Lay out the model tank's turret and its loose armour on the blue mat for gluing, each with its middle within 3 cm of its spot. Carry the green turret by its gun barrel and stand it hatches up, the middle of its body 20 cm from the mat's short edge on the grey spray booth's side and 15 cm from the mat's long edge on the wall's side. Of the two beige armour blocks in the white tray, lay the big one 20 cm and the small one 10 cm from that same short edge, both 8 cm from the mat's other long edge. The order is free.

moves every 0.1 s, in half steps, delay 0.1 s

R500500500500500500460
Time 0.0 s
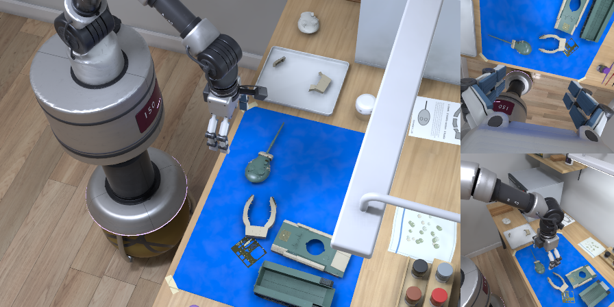C556 R473838494500600500465500406120e414740542

R505512509500508500460
R515532523500520500460
R525554536500534500460
R532568545500548500460
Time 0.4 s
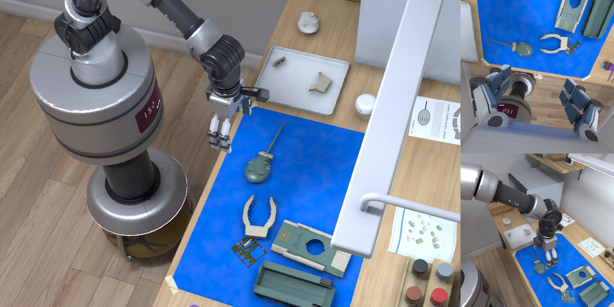C556 R475842497500600500456500410103e416741542

R532572551500558500460
R531568549500560500460
R530566545499560498460
R528564544499560498460
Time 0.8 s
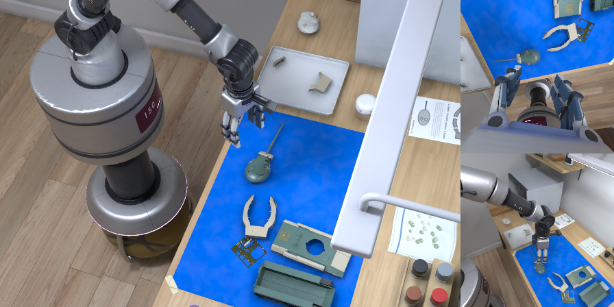C556 R482857507499600500424499435065e423745542

R528562544502562499500
R530562543502562499500
R529562541500560500500
R528564544499562498500
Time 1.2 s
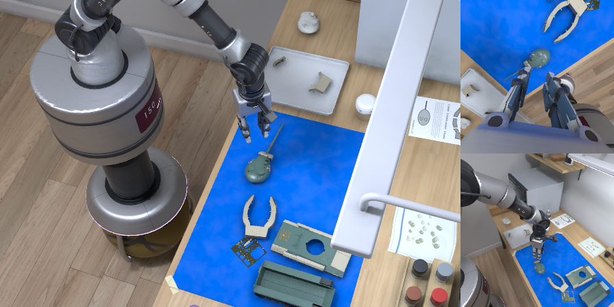C556 R488870516499600500404499474030e432750543

R528566544499562498500
R530568545499560498500
R530570543500556500500
R527570540502552499500
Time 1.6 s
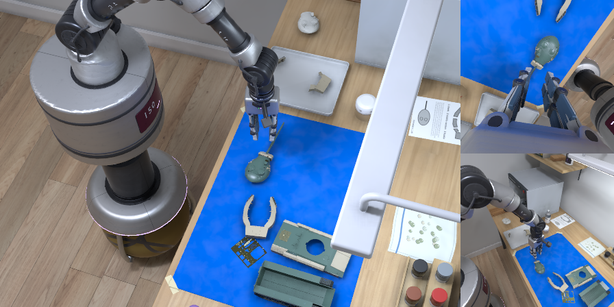C556 R493882524500600500401500512030e442757545

R520564532501544498500
R515552523499532498500
R508534514500518500500
R504514505500508500500
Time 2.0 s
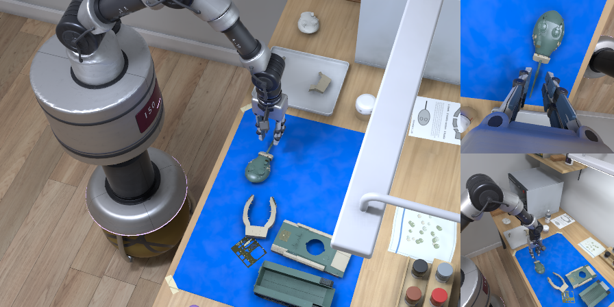C556 R498897531499600500410500544030e450766546

hold
hold
R500502500
R500514500
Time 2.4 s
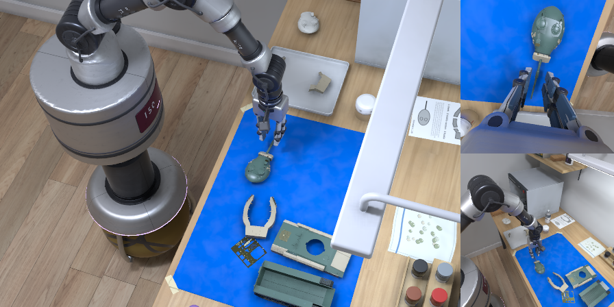C556 R498897532500600500411500546030e451768547

R500528500
R500538500
R500538500
R500532500
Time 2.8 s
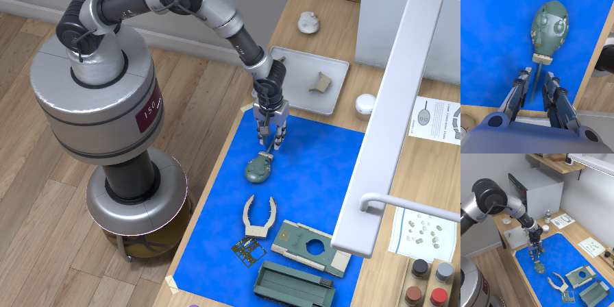C556 R498903532500600500411500546030e453771546

R500524500
R500514500
hold
hold
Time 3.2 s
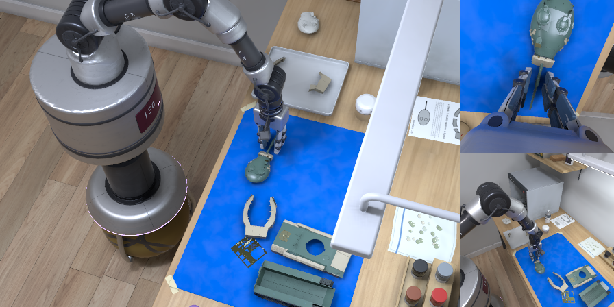C556 R498908532500600500411500545030e455775545

R500500500500500500470
hold
hold
hold
hold
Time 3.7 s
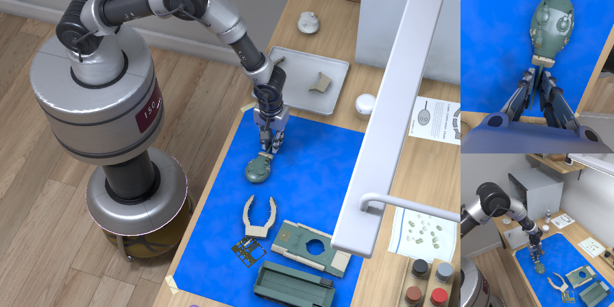C556 R498908532500600500411500545013e455775545

hold
hold
hold
R500496500
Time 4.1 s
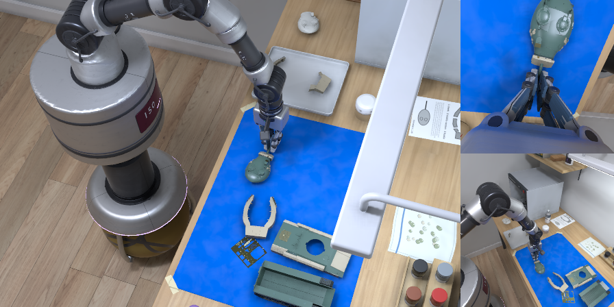C556 R498908532500600500411500545007e455775545

R500482500
R500468500
R500458500
R498460501
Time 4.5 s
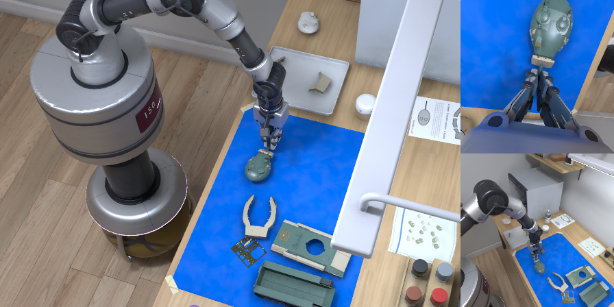C556 R498903532500600500411500545006e454772546

R500472500
hold
hold
hold
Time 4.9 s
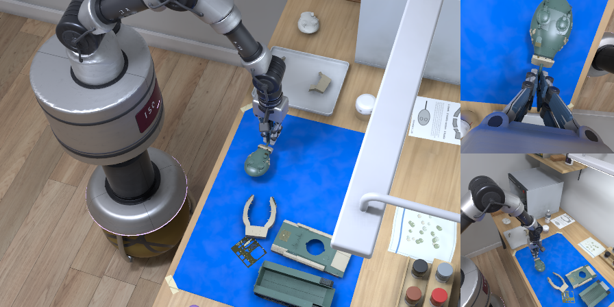C556 R498899532500600500411500545006e451768546

R531492493500496500500
R564486485500492500500
R593488476500488500500
R605494473500486500500
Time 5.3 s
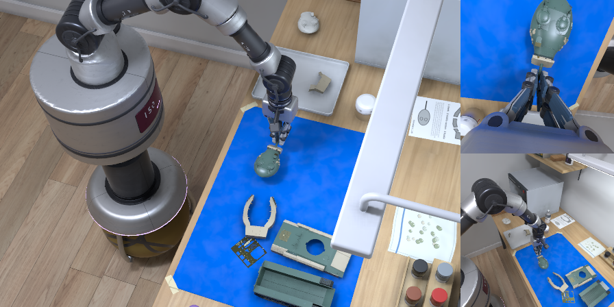C556 R506897530499600500409499542006e453771546

R610496471499484498500
R607502472499484498500
R599512475499484498500
R584524479499488498500
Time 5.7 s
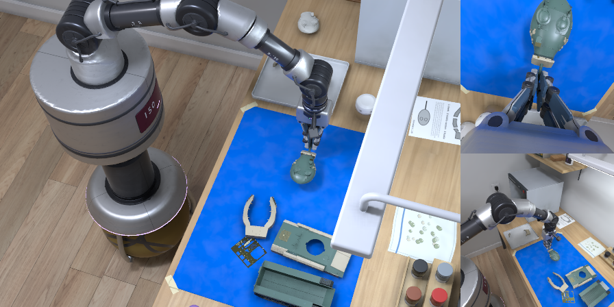C556 R528897524499600500405499532006e461787544

R556536485499492496500
R533546492499494496500
R515542495
R506534498
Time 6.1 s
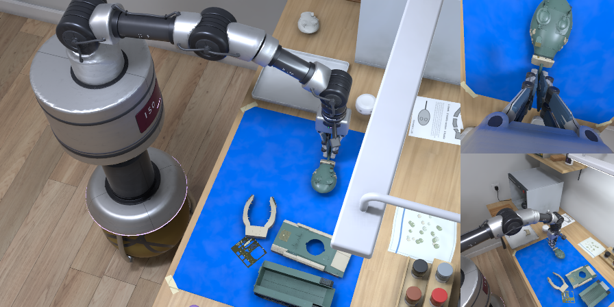C556 R539904521499600500403499526006e466807543

R502518499
hold
hold
R500498500500500500524
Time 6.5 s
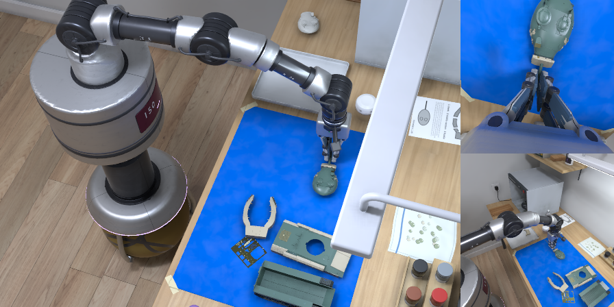C556 R539908521500600500403500526006e466812543

hold
hold
R500496500
R500476500
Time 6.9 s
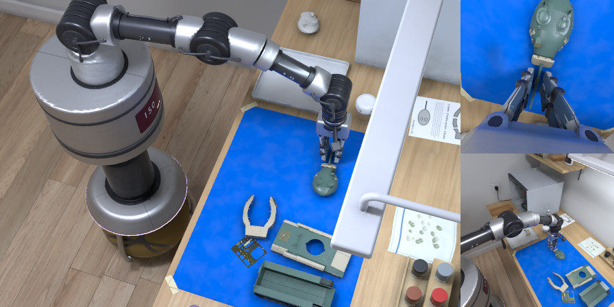C556 R539907521500600500403500526022e466812543

R497456505
R490440528500502500500
R477440557500504500500
R469456584500506500500
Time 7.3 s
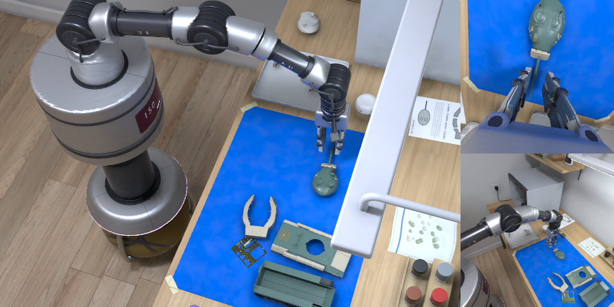C556 R538898525500600500404500527031e466803544

R461480601501508502500
R459496608501508502500
R459498608501508502500
R457498607502508499500
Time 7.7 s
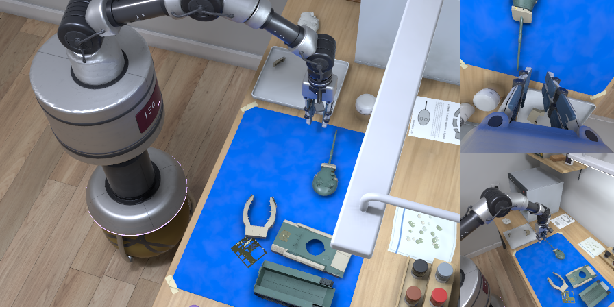C556 R531894543500600499405500531031e463785554

R457500609502510499500
R459500608501510502500
R459500608501510502500
R459500606501508502500
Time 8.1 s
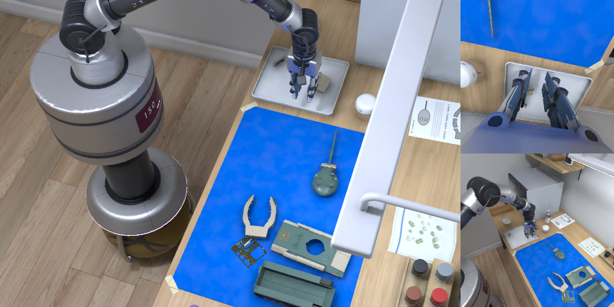C556 R521894568500600499408500538031e460776567

R459500606502508499500
R459500608502508499500
R459500606501508502500
R461504601501508502500
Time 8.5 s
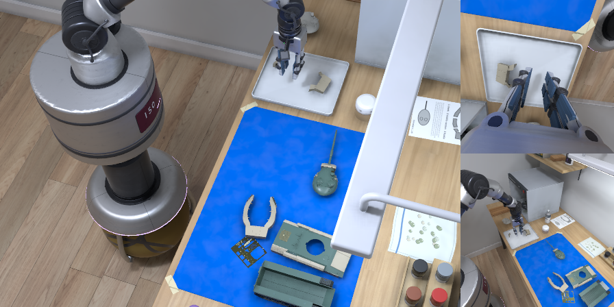C556 R513894590501600500410501544031e456772579

R465510592
R474520566502504499500
R483528542502504499500
R493522519
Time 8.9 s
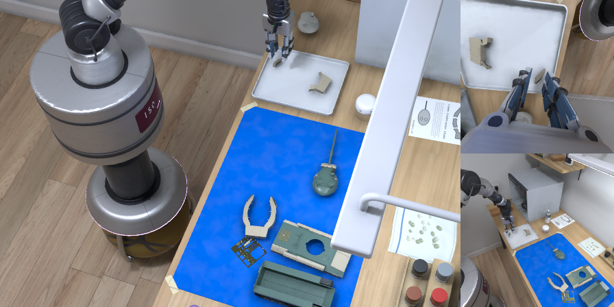C556 R507897607501600500412501548031e454771590

hold
hold
hold
hold
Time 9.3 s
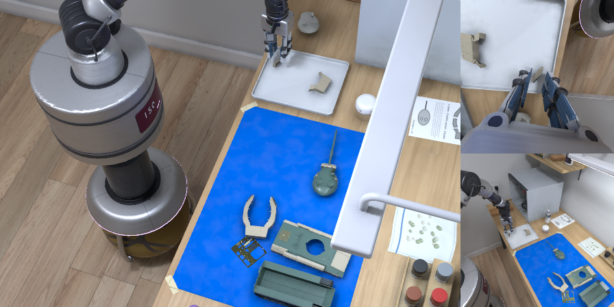C556 R506899609500600500412500548031e454773592

R501520502
R501538502500498500500
R501546502
R502536501
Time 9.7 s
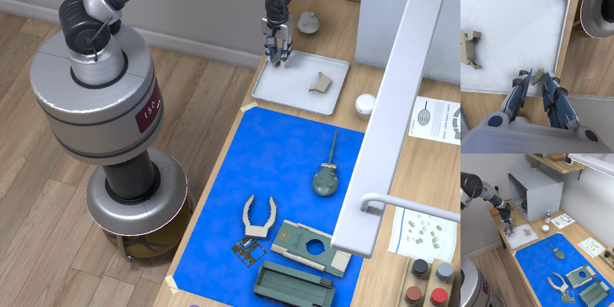C556 R506904609500600500412500547031e456776592

R500522500500500500500
hold
hold
hold
R500500500500500500479
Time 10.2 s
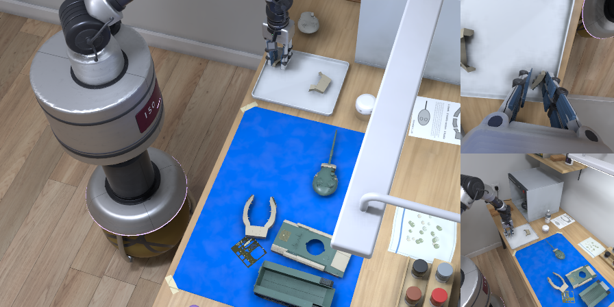C556 R506908609500600500412500547031e457780593

hold
hold
hold
hold
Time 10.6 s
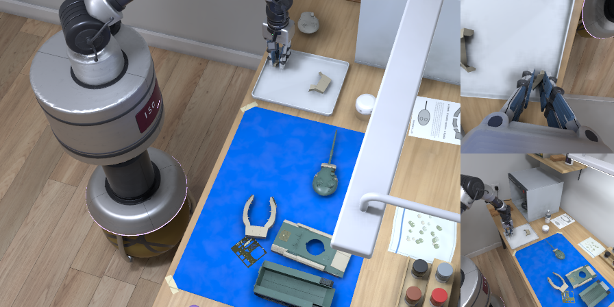C556 R506908609500600500412500547015e457779593

R500500500500500500495
hold
hold
R500492500500500500506
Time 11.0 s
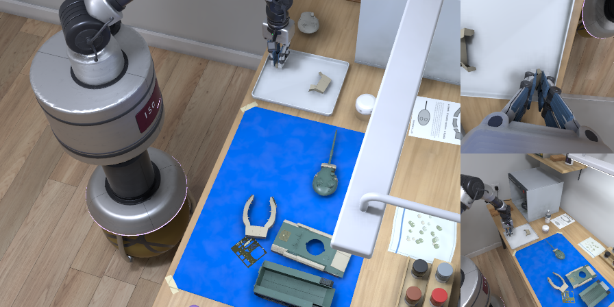C556 R506908609500600500412500547011e457779593

R499476498
R498460494
R497456488
R498466488
